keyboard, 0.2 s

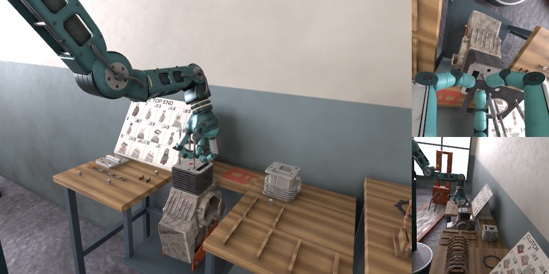R -14 318 741, -12 98 16, -77 -20 61, 21, tips 0 -18 135, 17 10 136, -17 10 136. Base. Camera 485, 1 32 95, 100 -4 0

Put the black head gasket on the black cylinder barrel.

> f20 x15
